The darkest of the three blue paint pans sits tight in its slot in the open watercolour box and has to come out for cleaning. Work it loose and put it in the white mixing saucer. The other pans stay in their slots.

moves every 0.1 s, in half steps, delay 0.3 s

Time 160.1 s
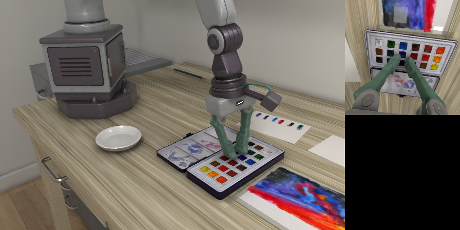C525 R529577372514599494414509449012

R497498497493512501503
R495496496488522502500
R497496497488524502500
R499498497488524504500
R498500499488524504500
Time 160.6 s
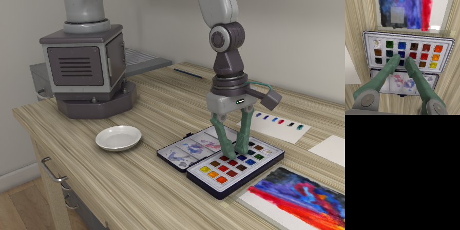C525 R528577372511599488410504456015

R499498497488522504500
R499498497490520504500
R497500497492516503500
R499502497493512501500
hold
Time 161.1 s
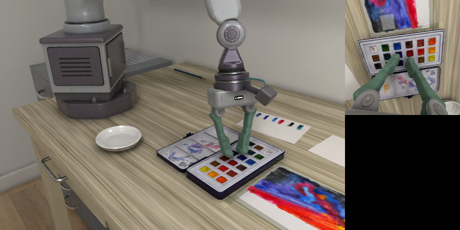C525 R528576371505597477404498473015

R500504500500502500500
hold
R498504499
hold
hold
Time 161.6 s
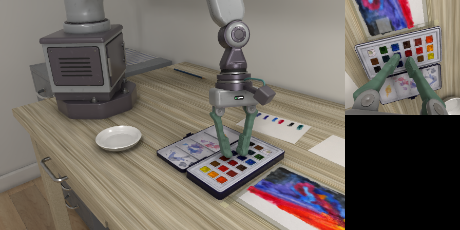C525 R528577371502596473402497480015

hold
R496502500
hold
hold
hold
hold
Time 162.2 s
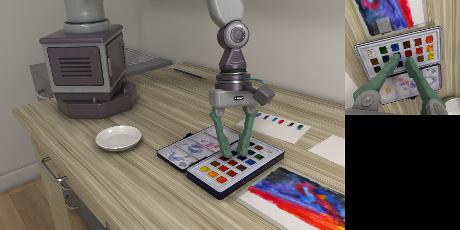C525 R527577371502596473402497480015

hold
R498500499
R498498499
R500498500
R504498500
R508500501
hold
R503500499
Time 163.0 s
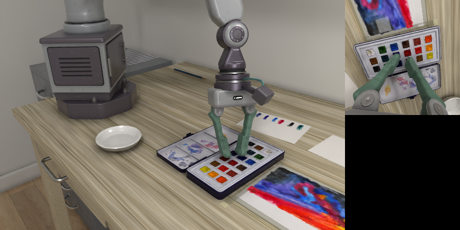C525 R527576371502596473402497480015

hold
R500500500
hold
hold
hold
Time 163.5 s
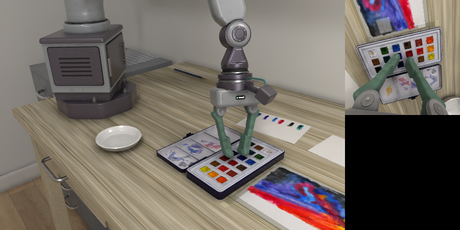C525 R528576371502596473402497480015

R500502500
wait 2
R500502500
R500504500
hold
R499504502
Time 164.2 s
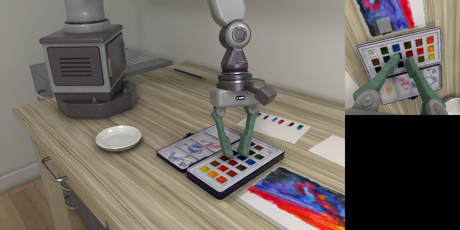C525 R528577371502596473402497480015

hold
R499506502
hold
hold
hold
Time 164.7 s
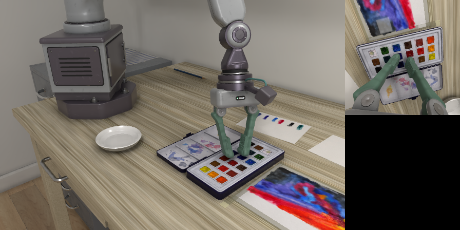C525 R528577371502596473402497480015

R502506501
hold
R503504499
hold
hold
hold
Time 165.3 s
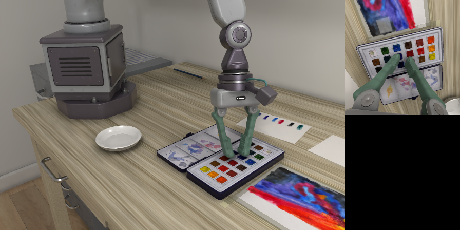C525 R528577371502596473402497480015

R500506500501496498500
R501506498502494496500
R501506498503494497500
R501506498503494497500
hold
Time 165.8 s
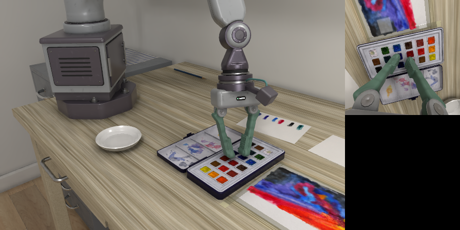C525 R529577371504596474402498478015

hold
R501506498500500500500
R503506499503502499500
R503506499503502497500
R503506499503502497500
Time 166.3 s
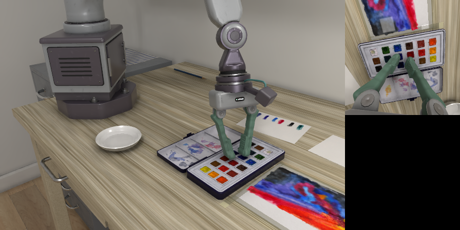C525 R529577371507597476403500475015

R502506496506502500500
R502506496507504503500
R503506499509504504500
R502506501509504504500
hold
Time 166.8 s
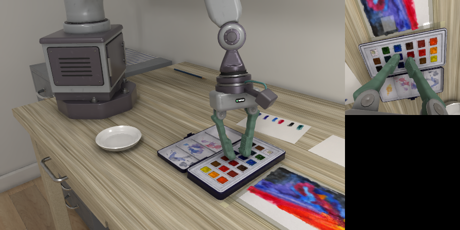C525 R529577371506598481403502478015

hold
hold
R502506501501500498500
hold
hold
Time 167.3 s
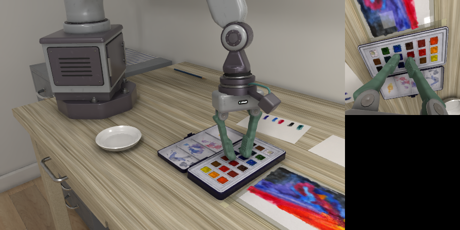C525 R529577371504599485402501479015

R504506502
hold
hold
hold
R504506502501500498500
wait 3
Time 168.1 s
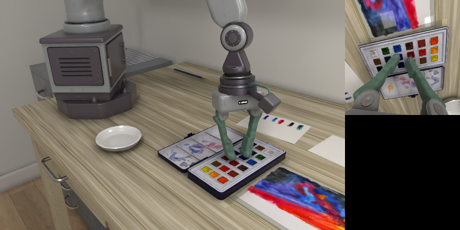C525 R529577371505599485402502479015

hold
R502506501503502499500
R501506503503504499500
R501506503502504501500
hold
hold
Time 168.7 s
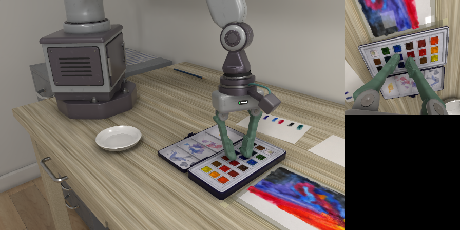C525 R529577371505599486402502480015

R503506503502496494500
R502504505504490491500
R502504505505488489500
R502504505506486492500
R502504505507482492500
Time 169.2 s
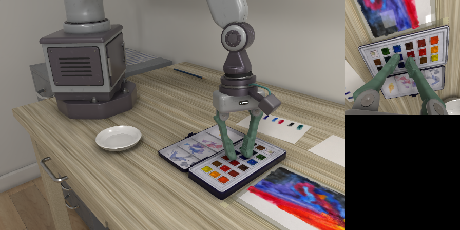C525 R530577371507599488402505479015

R504504506509480495500
R504504506510480496500
R504506506510480496500
hold
R501506503503496499500
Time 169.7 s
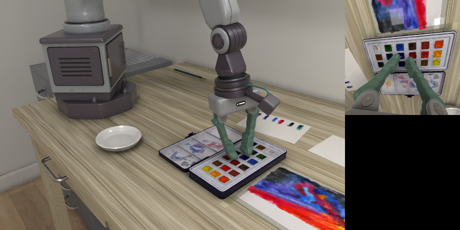C525 R530577372514599494406512467015

hold
R502504501
hold
hold
R502502501
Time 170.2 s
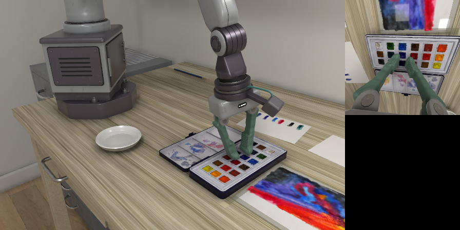C525 R530577373516599500410515459015

R502498501
R500498500494500504500
R496498498487500510500
R496500498485500511500
R496502498485500511500
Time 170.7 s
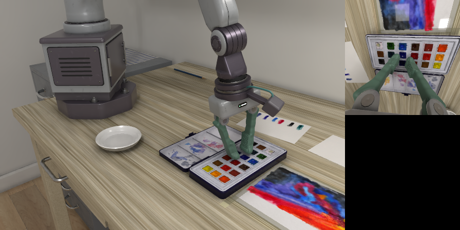C525 R531577373515599500410514459015

R496502498485500511500
R496500498485500511500
R498500499
R500502500
hold
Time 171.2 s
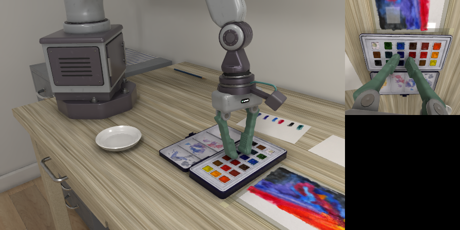C525 R529577372504599485409498459015

hold
hold
R498502499500500500497
hold
hold
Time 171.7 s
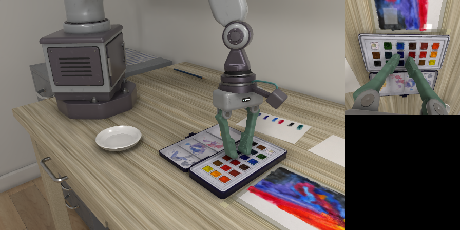C525 R530577372504599484409497459015

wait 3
R500502500499500502500
R501504503
hold
R501504503
hold
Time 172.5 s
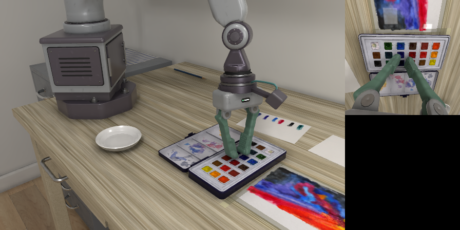C525 R529577372503599484409496459012

hold
R502506501501492498500
R502506501501484498500
R502506501502486496500
R502506501502492494500
hold
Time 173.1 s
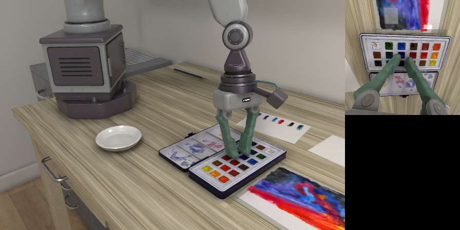C525 R530577372505599484411497455012

hold
hold
R500502500498502504500
R498502499497504507500
R498502499
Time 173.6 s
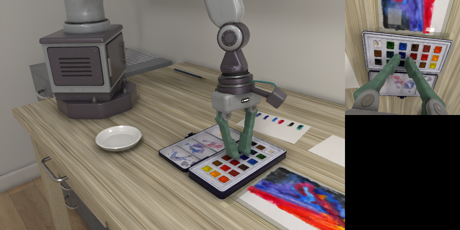C525 R530577372508599485413500451012

R498502499
hold
R498502499
R499500497
R499498497
R499498497
hold
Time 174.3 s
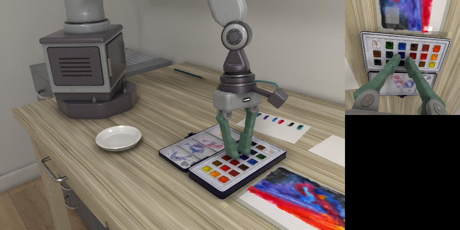C525 R530577372505599484412496452012

hold
R500500500
hold
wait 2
R502502501
R502504501
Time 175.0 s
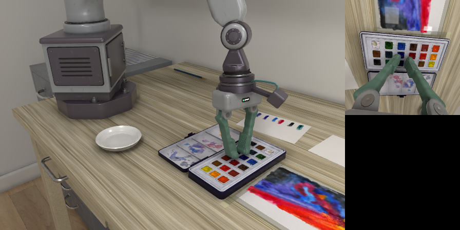C525 R529577372505599484412496452012

R501504503
R501504503
R501506503
R499506502501500498500
R499506502502500494500
R499506502502500494500
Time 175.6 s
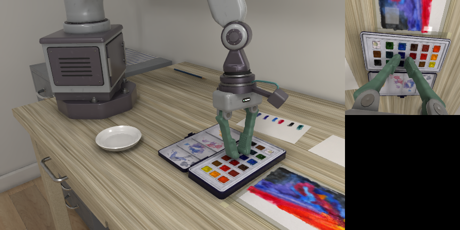C525 R530577372505599484412496452012

R499506502504498495500
hold
R500504500500500500500
hold
hold
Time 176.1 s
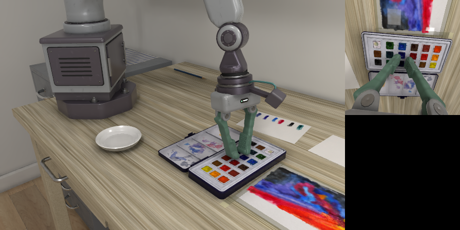C525 R530577372509599486412501452012

R499504502498500504500
R498502499496502509500
R496502498
R496502498
hold
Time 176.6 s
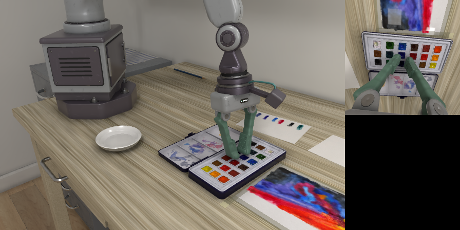C525 R530577372507599485412499452012

hold
R498500499
R498498499
R496498498
hold
R498500499
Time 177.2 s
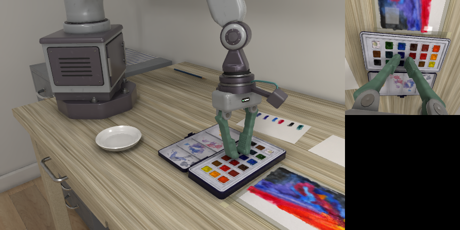C525 R529577372505599484412497453012

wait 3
R502502501
R503504503
R503504503
R501506503
hold
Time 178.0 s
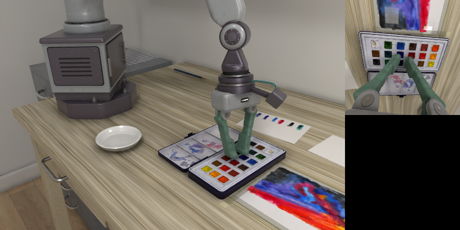C525 R529577372505599484412497453012

R501506503501500498500
R501506503502498496500
R499506502504498495500
R499506502504500495500
R499506502502500496500
hold
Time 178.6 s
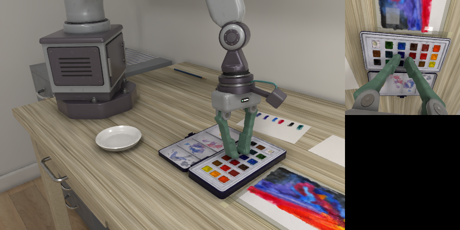C525 R529577372506599484412498452011

hold
R499506502503500499503
R499506502503500497503
R499506502502498494503
R497506501502498494495
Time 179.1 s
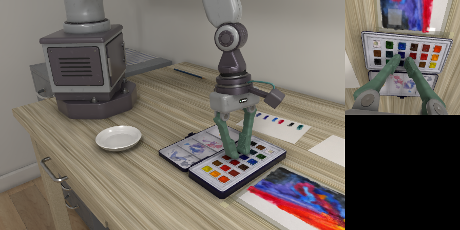C525 R529577372509599486412501452012

hold
R499506502503500499500
hold
hold
hold
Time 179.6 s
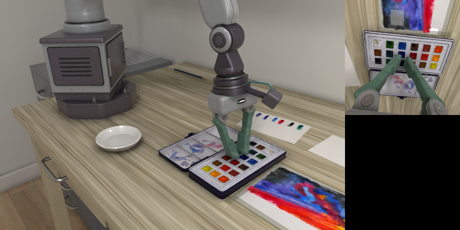C525 R529577372513598488413505451008

hold
R500500500498502499500
R500496500496506500500
R498496499494512504500
R498498499491518505500
R498498499489522506500
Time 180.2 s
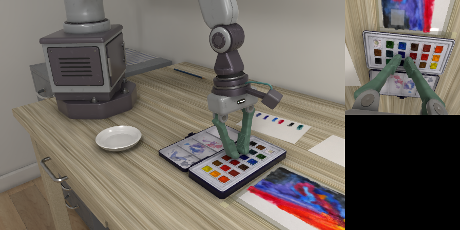C525 R529577372513598487412505452008

R500498500489524506500
R501500498489524506500
R501502498492514503500
R498504499
R497504501
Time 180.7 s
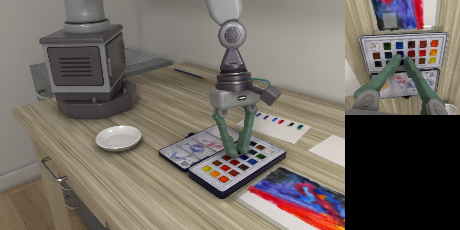C525 R529577372505597477405497468008

R496502500
R496502500
R496502500
hold
hold
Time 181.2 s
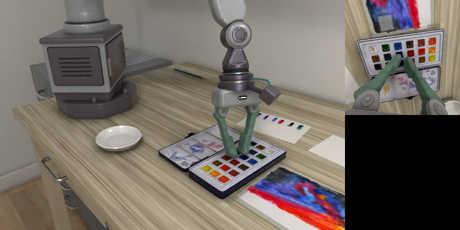C525 R529577372503597475404496472008

R497500501
R497498501
R500498500
hold
hold
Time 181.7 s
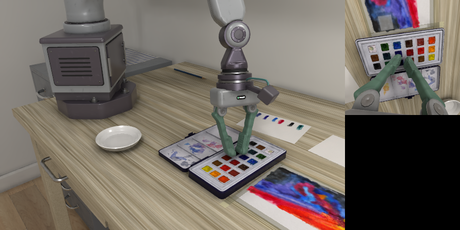C525 R528577372503597475404496472008

R501498498500502500507
R502498494
R505500493
R504500495
hold
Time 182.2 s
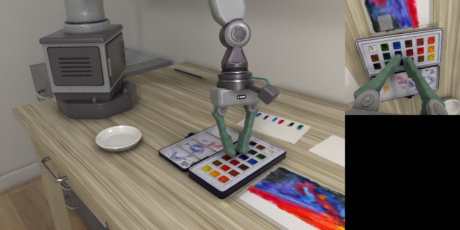C525 R529576372503597475404496473015

R501500498
hold
hold
hold
R499500502
R500500504
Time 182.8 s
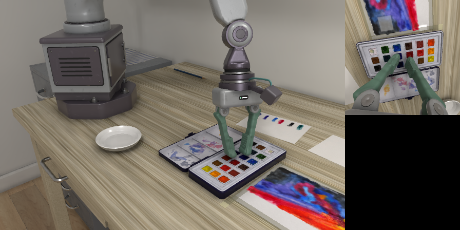C525 R529576371503597475404496473015

hold
R499502502
hold
R500502500
R500502500
R500504500
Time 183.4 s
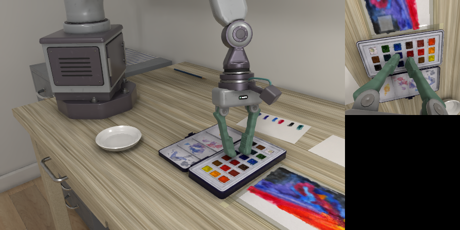C525 R529577372503597475404496473015

hold
R501504498
hold
R503502499
hold
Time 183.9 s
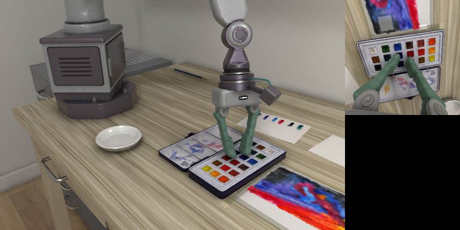C525 R529577372503597475404496473015

hold
hold
R500500500
R498496499499500497500
R497496501503504488500
R498496504505508483500
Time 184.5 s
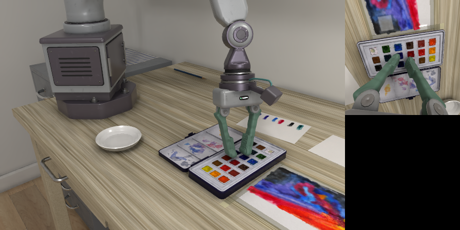C525 R530577372503597475404496473015

R498500504503506486500
hold
R499504502
R499506502
hold
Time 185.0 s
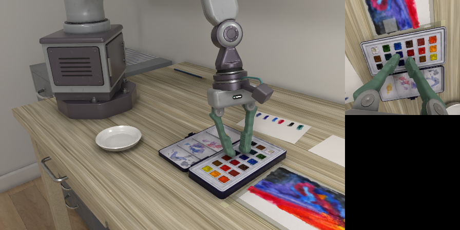C525 R529576372511597477403506477015

hold
R500498500
R500494500
R498494504
R495498507
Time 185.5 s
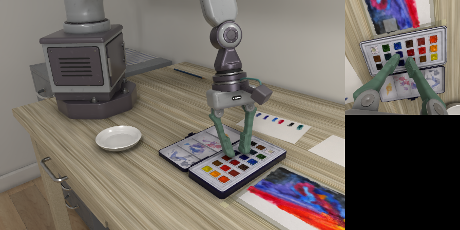C525 R529577372511597477403506476015

R496502505
R499504502
R500506500
R500506500
hold
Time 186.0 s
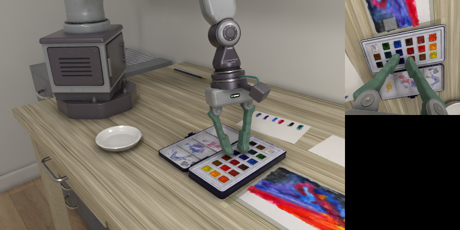C525 R528576373511597477403505476015

hold
R500498500
R498490499
R488482493503494503500
R477480488504486506500
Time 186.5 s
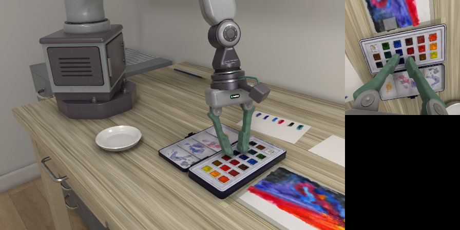C525 R528576373511597477403505476015

R469482485504482506500
R451490478503478508500
R432496470503474508500
R421500466503474508500
R419500465501474507500
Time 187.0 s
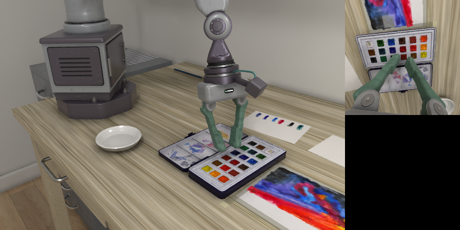C525 R523572371509598480406502467015

R419500465501474507500
R421502466501474507500
R434512466501478507500
R447526472501484507500
R467534480500490504500
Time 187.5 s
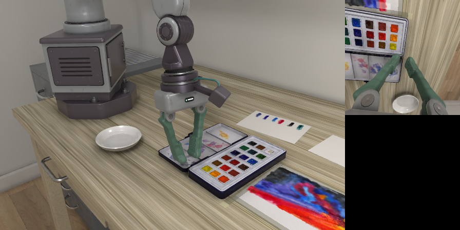C525 R499572361507599485417497444015

R485532489
R497520497
hold
R501500498
hold
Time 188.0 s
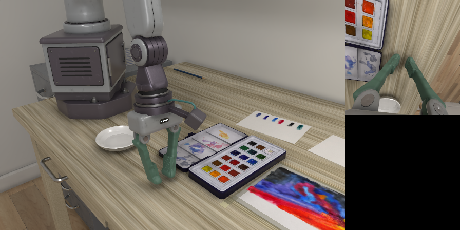C525 R491580357505599486422495438015

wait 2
R500504500
R500510500
R500510500
R500508500
R499508497
